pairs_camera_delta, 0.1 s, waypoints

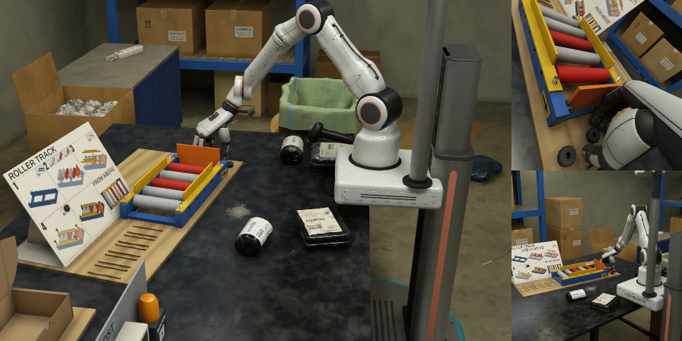R -158 -37 2319, 0 91 42, -92 16 -35, 38, tips 21 37 177, 33 96 178, 9 96 178, -14 57 94, -31 56 84. Base. Camera 977, 0 -91 -42

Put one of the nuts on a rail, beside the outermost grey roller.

position x=+0 y=-1 z=+0 rotation rx=-0.3 ry=+0.1 rz=-0.2 grip=-14 thumb thumb_x=+0 thumb_y=+9 thumb_z=+0 index index_x=+0 index_y=-8 index_z=+0 middle middle_x=+0 middle_y=-9 middle_z=+0 ring ring_x=+0 ring_y=+0 ring_z=+0 little little_x=+1 little_y=+0 little_z=+0 | base forward=+0 left=+0 turn_left=+0.0
